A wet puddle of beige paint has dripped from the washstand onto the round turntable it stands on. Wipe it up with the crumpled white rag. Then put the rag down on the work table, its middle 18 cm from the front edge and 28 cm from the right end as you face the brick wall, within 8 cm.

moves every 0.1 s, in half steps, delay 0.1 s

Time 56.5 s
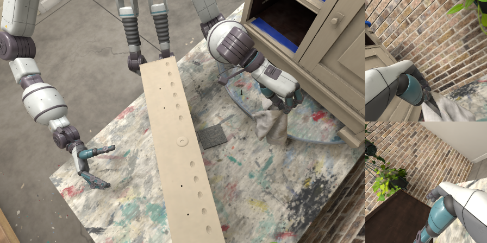C566 R402706288600500493493502400119t521486652i530630654m506630655e300666409 L562664325541589477428546552000t521450653i530433655m505436654e515697444

hold
hold
hold
hold
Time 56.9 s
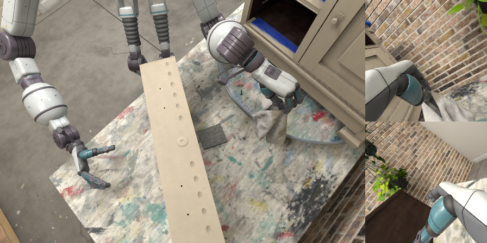C566 R402706288600500493493502400119t521486652i530630654m506630655e300666409 L562664325541589477428546552000t521450653i530433655m505436654e515697444

hold
hold
hold
hold
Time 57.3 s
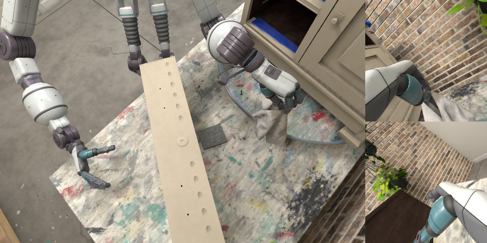C566 R402706288600500493493502400119t521486652i530630654m506630655e300666409 L562664325541589477428546552000t521450653i530433655m505436654e515697444

hold
hold
hold
hold
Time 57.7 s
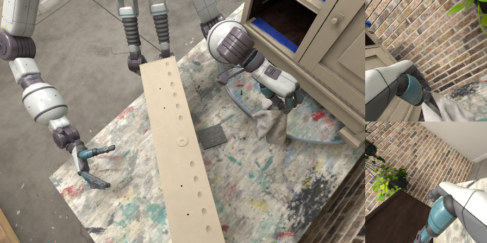C566 R402706288600500493493502400119t521486652i530630654m506630655e300666409 L562664325541589477428546552000t521450653i530433655m505436654e515697444

hold
hold
hold
hold
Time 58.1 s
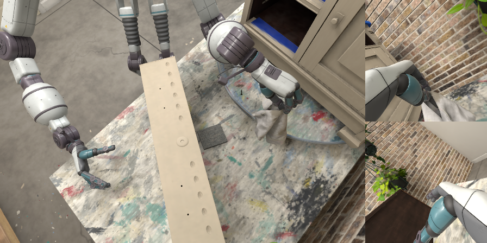C566 R402706288600500493493502400119t521486652i530630654m506630655e300666409 L562664325541589477428546552000t521450653i530433655m505436654e515697444

hold
hold
hold
hold
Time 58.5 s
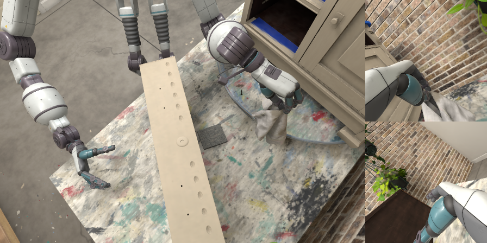C566 R402706288600500493493502400119t521486652i530630654m506630655e300666409 L562664325541589477428546552000t521450653i530433655m505436654e515697444

hold
L495494497
L487486493500502502500
L476474488499504504500
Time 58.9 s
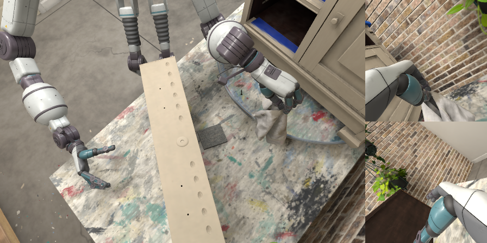C566 R402705288600500493493502400119t521486652i530630654m506630655e300666409 L561663325540589477428546553000t521450653i530433655m505436654e515697443

L466462486501506506500
L455448481501508506500
L444436475498510508500t501494498m500502499
L437428471498510510500t501495499
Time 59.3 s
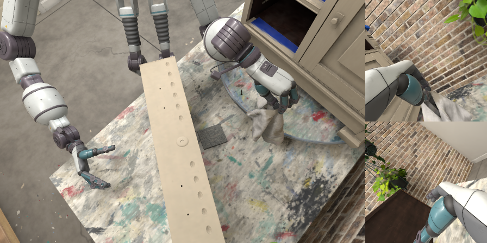C566 R403705288600500493493502400119t521486652i530630654m506630655e300666409 L553653321535590475429543556000t521450653i530433655m505436654e513694434

L434422468500510510500e486468421
L435424470500510510500e488464421
L439430471500510510500
L450442476500510510500
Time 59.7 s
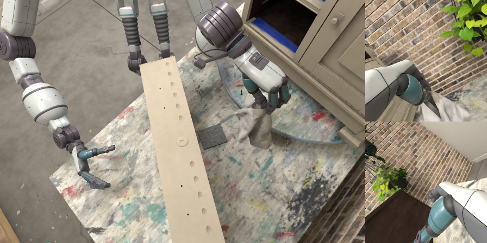C566 R402706288600500493493502400119t521486652i530630654m506630655e300666409 L539638315527592472431539561000t521450653i530432655m505436654e509688418

L459452480500508508500
L472468487
L483480492500502502500
L493490496500502502500
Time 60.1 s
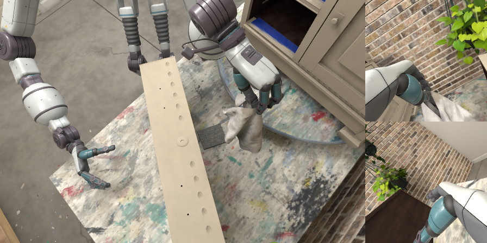C566 R402706288600500493493502400119t521486652i530630654m506630655e300666409 L533631312523593471432536563000t521450653i530432655m505436654e507683410

hold
hold
hold
L500500500
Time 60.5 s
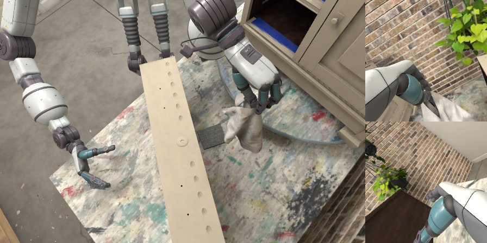C566 R402706288600500493493502400119t521486652i530630654m506630655e300666409 L532631311522593471432536564000t521450653i530432655m505436654e507683410

hold
hold
hold
hold
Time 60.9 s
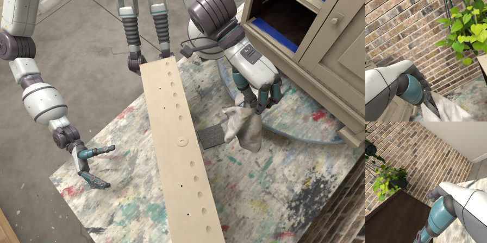C566 R402706288600500493493502400119t521486652i530630654m506630655e300666409 L532631311522593471432536564000t521450653i530432655m505436654e507683410

R500496500 L500498500
R500484498e500484498 L500484500498500500500e484490496
R499464496498500500500e501464496 L500464500e468474495
R499442494e503444495 L500444500e459456492
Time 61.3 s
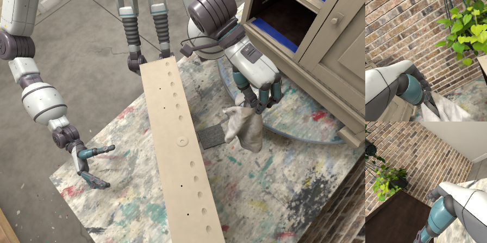C566 R403702287600499493493501400119t521486652i530630654m506630655e300663409 L532627311522593470432537563000t521450653i530432655m505436654e504681409

R499436496e503436497 L500436502498500500500e461446491
R500434498498500500500e502436499 L500436502e465442494
R500444498e508440500 L500444502e469444501
R500448498e512440501 L500448500e472446506
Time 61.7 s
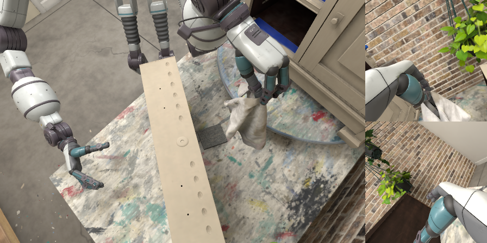C566 R402688287600499493493499400119t521486652i530630654m506630655e301650408 L532614312522592469432537563000t521450653i530432655m505436654e497669407

R500454498e514442501 L500454500e473446512
R500456500500500502500e516442504 L500454500498500500500e472446514
R501458502e519444505 L500460502e472448516
R501464504e523446507 L500462500500500500500e467448517
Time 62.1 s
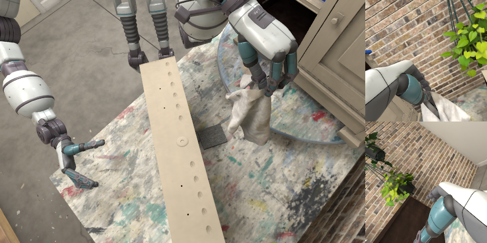C566 R402679286600499493493499400119t521486652i530630654m506630655e304639409 L532604312522592468432538563000t521450653i530432655m505436654e491658409

R501478506502500500500e531452509 L500476500e464450522
R498498508504500501500e535464510 L500494498504500499500e463460526
R500516508504500501500 L499514498e471484520
R501522506504500501500 L500518498504498499500e484500508
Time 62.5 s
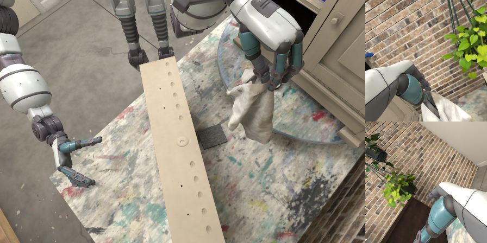C566 R402676288600499493493500400119t521486652i530630654m506630655e310631410 L532602312522593470432537563000t521450653i530432655m505436654e484650414

hold
hold
Lt501493497i499508497
Lt501494498i499507498
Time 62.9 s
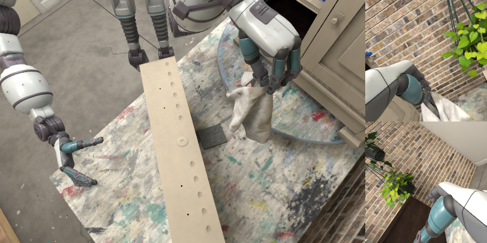C566 R402678288600500493493501400119t521486652i530630654m506630655e310632410 L532603311522593471432536563000t521450653i530432655m505436654e483651414

hold
hold
hold
hold
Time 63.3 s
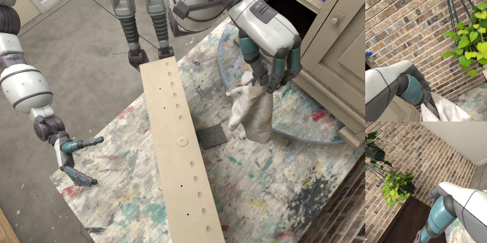C566 R402678288600500493493501400119t521486652i530630654m506630655e310632410 L532603311522593471432536563000t521451653i530433655m505436654e483651414

hold
hold
hold
hold
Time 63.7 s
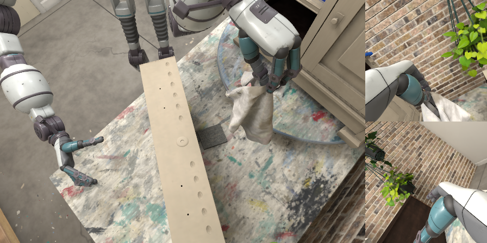C566 R403678288600500493493501400119t521486652i530630654m506630655e310632410 L532603311522593471432536563000t521451653i530433655m505436654e484651414

hold
hold
hold
hold
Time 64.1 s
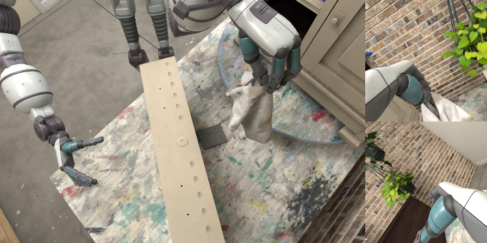C566 R403678288600500493493501400119t521486652i530630654m506630655e310632410 L532603311522593471432536563000t521451653i530433655m505436654e484651413

hold
hold
hold
hold
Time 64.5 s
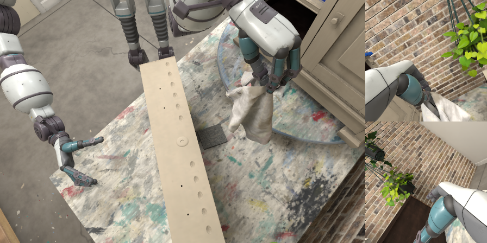C566 R403678288600500493493501400119t521486652i530630654m506630655e310632410 L532603311522593471432536563000t521451653i530433655m505436654e484651413

hold
hold
hold
hold
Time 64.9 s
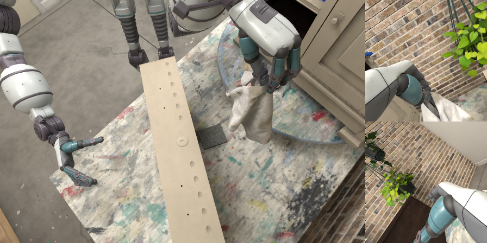C566 R403678288600500493493501400119t521486652i530630654m506630655e310632410 L532603311522593471432536563000t521451653i530433655m505436654e484651413

R490500500 L490498498500502502500e506500501
R477500501500502500500 L479496495e516500502
R455500500500506500500 L459494490499504504500e532498503
R440500502500508500500 L438492485499506506500e547494503
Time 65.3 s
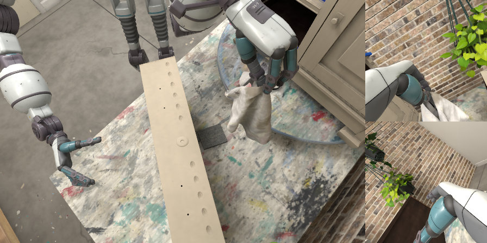C566 R398678288600500491491501400119t521486652i530630654m506630655e308632412 L528603310521593470432536564000t521451653i530433655m505436654e487651414

R418498501500510500500 L418488481499508506500e558488499
R403498500500510500500 L401486477498508508500t501492497i500507497e553480492
R395502500500510500500 L391488472498510510500t501491497i500508497m501502499e539476484
R393500499500512498500 L386486471498510510500t502489497i500509497m501503499e512474476
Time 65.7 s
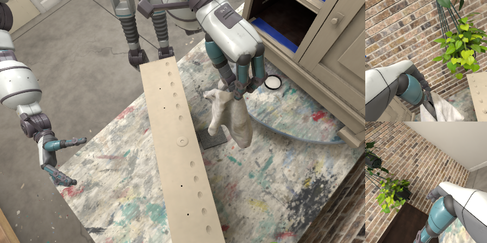C566 R380678288599500484484501401119t521486652i530630654m506630655e299630417 L510600306515593468434534567000t521451653i530433655m506436654e497647413

R391500499500512498500 L386486471498510510500t502488496i499510496e499474471
R393500501500512500500 L384486470498510510500t502487496i499511496m500504498e487474468
R393500501500512500500 L386482471496510509500t502486495e491470467
R395498502500512500500 L386484471498510510500e491468467
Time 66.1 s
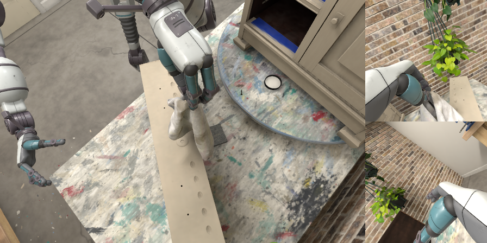C566 R358678288597500476476502403119t521486652i530630654m506630655e292628423 L486598300508593465437532570000t521451653i530433655m506437654e495642407

R395500500500512500500 L387494473498510510500e499468471
R400500499500512500500 L389504476498508510500e488476474
R409502501500510500500 L392520479498506510500e490482481
R426500501500508500500 L393532483500504508500e474494488
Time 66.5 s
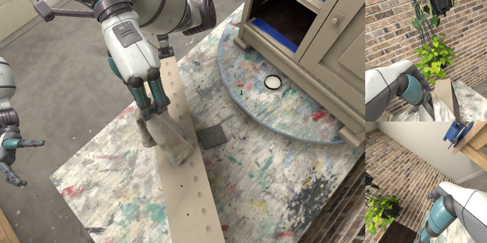C566 R338678287595500468468502405119t521486652i530630654m506630655e286626427 L464598295501593464438529573000t521451653i530433655m506437654e494637401

R449498498498506500500 L398544486501502506500e458506496
R467498498 L400556489501502506500e441520505
R484502500500502500500 L401566491501500506500e440524510
L401564491501500506500t502487496e438522512
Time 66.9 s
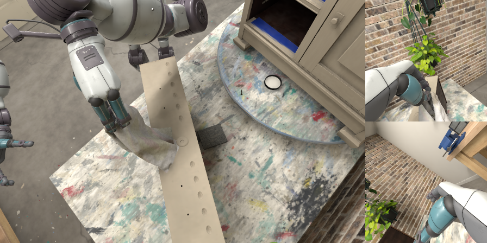C566 R330678287594500466466501406119t521486652i530630654m506630655e285626428 L443609292497594465438526574000t521451653i530433655m506437654e484639401

L401562491501498506500t501492497i499508497m500502499e438518512
L401568493501498506500t501493498i499507497m500501499e438518512
L405572494501496506500t501492497i500508497
L411574495501496506500t502490497i500509497m501502499
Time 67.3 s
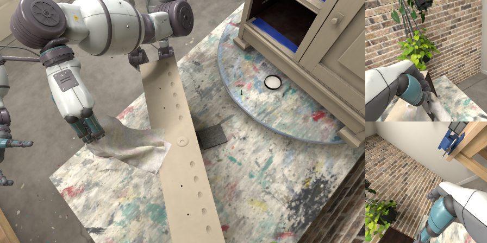C566 R330678287594500466466501406119t521486652i530630654m506630655e285625428 L423623291494594465435523573000t521451653i530433655m505436654e471642403

L420582500501492506500t502489497m501503499e448518519
L427590503501488506500t502487496i499510496e473508510
L437596506500484508500t502486495i499511495m500504498e491500502
L443600507502482509500e494496499
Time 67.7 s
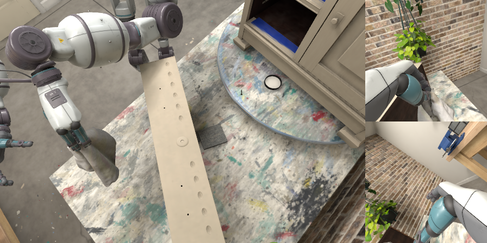C566 R330678287594500466466501406119t521486652i530630654m506630655e285625428 L408640291493594465429520568000t521451653i530433655m506436654e464644406

L447606508504480509500i499512496e494494492
L446608510504480509500i499512496e495486485
L447604508502480509500e495478478
L446604510502480511500e489470477
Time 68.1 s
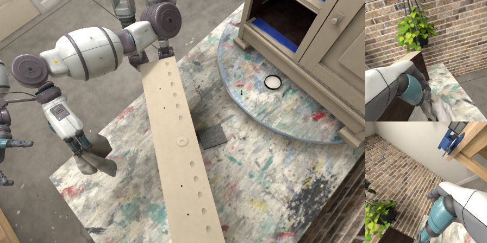C566 R330678287594500466466501406119t521486652i530630654m506630655e285625428 L397662293493594466419514557000t521451653i530434655m506437654e462642403

L446606510504480511500e477468476
L448608510505480512500e466468478
L451604509504482509500e462468479
L458604511504484507500e461468481
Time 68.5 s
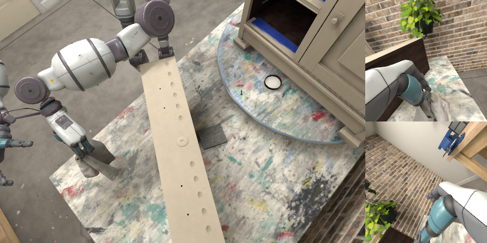C566 R330678287594500466466501406119t521486652i530630654m506630655e285625428 L387684295491594466411508545000t521451653i530434655m506437654e456635399

L468600513503486507500e465470482
L482596514503490507500e473474485
L494596517503494505500e482480490
L507594516e487486493
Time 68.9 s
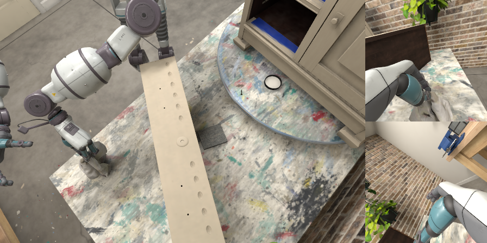C566 R330678287594500466466501406119t521486652i530630654m506630655e285625428 L382704297491594466408504538000t521451653i530434655m506437654e449630396

L512596517e489504504
L514592518e486520517
L514590520e479528526
L514586518e475526527
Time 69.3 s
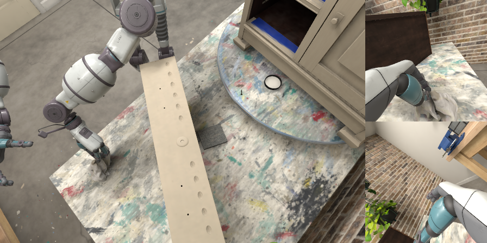C566 R330678287594500466466501406119t521486652i530630654m506630655e285625428 L385723301490594467407504538000t521451653i530434655m506437654e446633398

L513576515e474520523
L509562512
L506540508
L507526504t502488496i499510496m500503498
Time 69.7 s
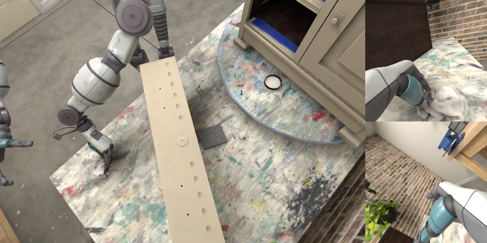C566 R330678287594500466466501406119t521486652i530630654m506630655e285625428 L387736303490594467407504538000t521451653i530434655m506437654e441636403

L503514503t501492498i499507497m500501499
Lt501494499i500506498m500501500
hold
hold
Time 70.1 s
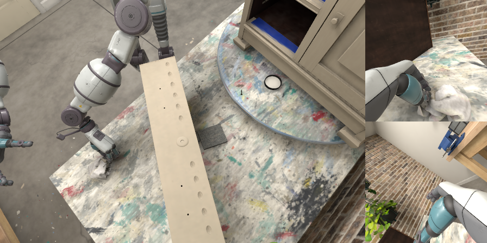C566 R330678287594500466466501406119t521486652i530630654m506630655e285625428 L387737304490594467408504538000t521451653i530433655m505436654e440636403

Lt501494498
hold
hold
hold
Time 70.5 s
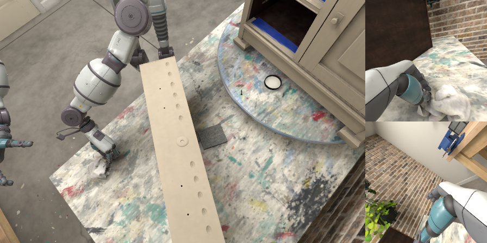C566 R330678287594500466466501406119t521486652i530630654m506630655e285625428 L387737304490594467407504538000t521451653i531433655m505436654e441636403

Li499507498
L501500502498498500500
L507502506499496498500
L515504514499494494500t501493498
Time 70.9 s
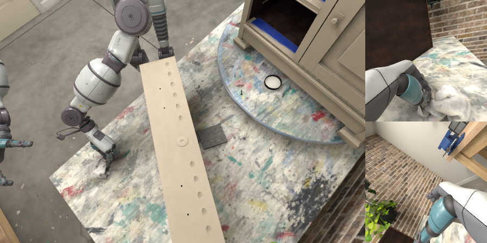C566 R330678287594500466466501406119t521486652i530630654m506630655e285625428 L388737304491594466407504537000t521452653i530434656m505437654e441637404

L524506520498490489500
L532510528497488487500
L539512536495484485500
L543512537493484484500
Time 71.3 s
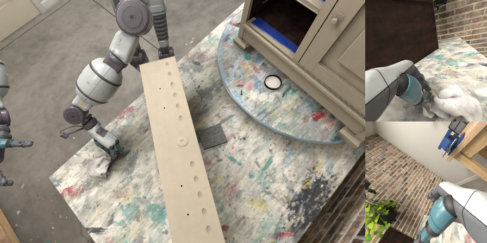C566 R330678287594500466466501406119t521486652i530630654m506630655e285625428 L395739309502593464405513529000t521452653i530434656m505437654e441639406

L537512533495484485500t501491497i499507497m501502499
L529510525497488487500t501490497i499508497
L519506517498492491500t502488496i499509496m500503498
L512504511499494496500t501490497i500509497m500503499
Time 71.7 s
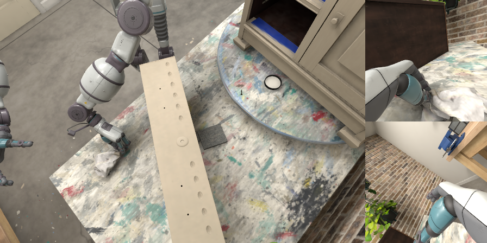C566 R330678287594500466466501406119t521486652i530630654m506630655e285625428 L401741315513592462404521520000t521451653i530433655m506436654e441642408

Lt501493498i500507498m500502499
hold
hold
hold
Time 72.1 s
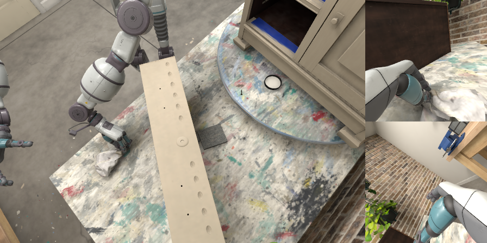C566 R330678287594500466466501406119t521486652i530630654m506630655e285625428 L402741315514592462404522519000t521452653i530434656m506437654e440642408

hold
hold
hold
hold
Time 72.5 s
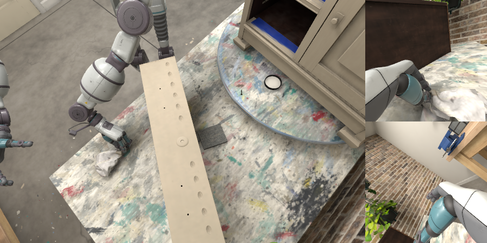C566 R330678287594500466466501406119t521486652i530630654m506630655e285625428 L402741315514592462404522519000t521452653i530434656m506437654e440642408

Lt501495498i500504498m500499499
Lt501506500i500491500m500488501
Lt500519500i500482500m500476501
Lt500523500i499480500m500481500
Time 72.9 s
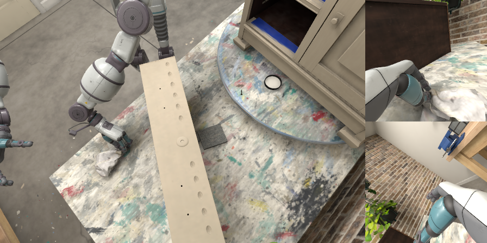C566 R330678287594500466466501406119t521486652i530630654m506630655e285625428 L402741315514592462404522519012t521457653i530426655m506425655e440642408

Li500483499m500485499
Lt500508500m500492500
hold
hold
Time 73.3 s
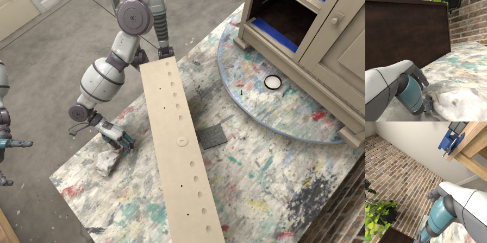C566 R330678287594500466466501406119t521486652i530630654m506630655e285625428 L402741315514592462404522519045t521474653i530410654m506410654e440642408

hold
hold
L498496500t500503500i500497500m500497500
L497486497t500506500i500494500m500494500
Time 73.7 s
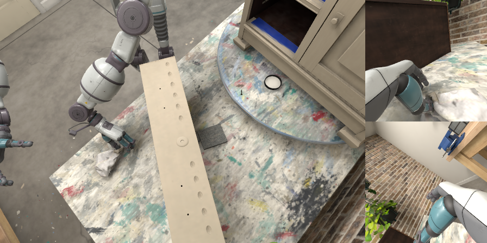C566 R330678287594500466466501406119t521486652i530630654m506630655e285625428 L402741315514592462404522519046t521475653i530409654m506408655e440642408

L493470494t500510500i500491500m500491500
L489452493t500510500i500490500m500490500e524486479
L481434492e527480473
L476418488m500497500e528476470
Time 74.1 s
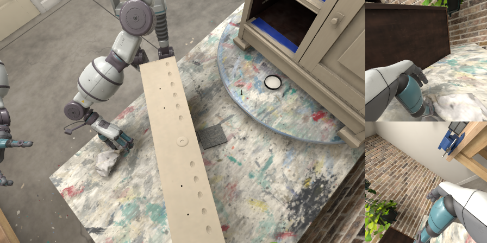C566 R330678287594500466466501406119t521486652i530630654m506630655e285625428 L399732314514591462404522519068t521486653i530398654m506397655e445639405

L467410490500502502500e527476472
L460402495499506504500e528474470
L455404500499508506500e525474473
L452414505499508506500
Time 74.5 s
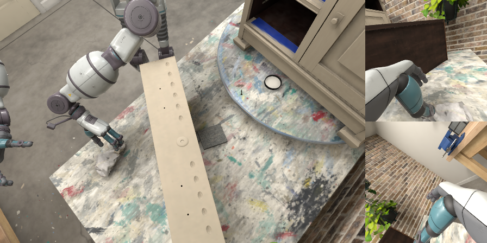C566 R330678287594500466466501406119t521486652i530630654m506630655e285625428 L392713313510591461405520522070t521487653i530397654m506397655e451634399

L459436507499506506500
L468452505499506506500
L481472502
hold
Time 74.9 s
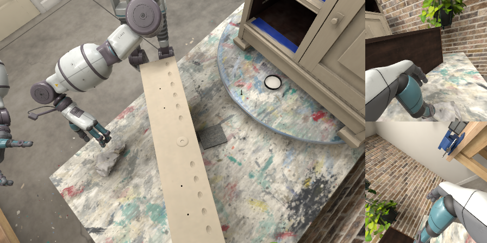C566 R330678287594500466466501406119t521486652i530630654m506630655e285625428 L385702314505591460405517526070t521487653i530397654m506397655e452632397

hold
L500500500
hold
hold
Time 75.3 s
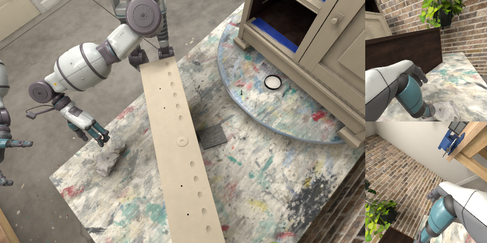C566 R330678287594500466466501406119t521486652i530630654m506630655e285625428 L385702314505591460405517526070t521487653i530397654m506397655e452632397

hold
hold
hold
hold
